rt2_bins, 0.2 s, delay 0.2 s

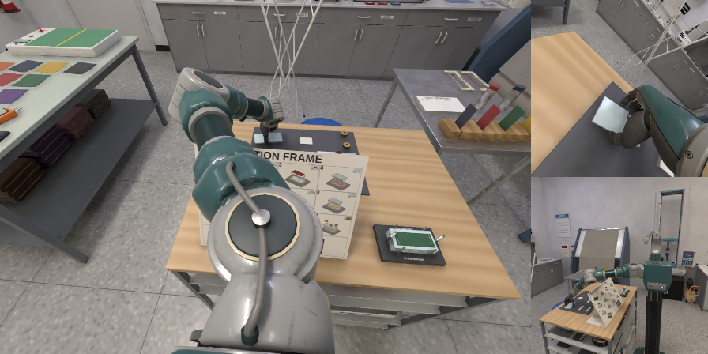R 110 -807 22, -1 -1 -100, 15 -99 1, 33, tips 14 14 124, 15 81 125, 6 43 66, -10 40 59, -21 40 53. Base. Head -86 50. Camera 57 -84 637, 5 -64 -77, -100 -7 0

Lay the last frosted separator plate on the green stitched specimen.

0 126 129 150 126 128 128 207 128 128 128 128 128 128 128 129 128 127 129 127 128 128 128 128 128 128 128 128
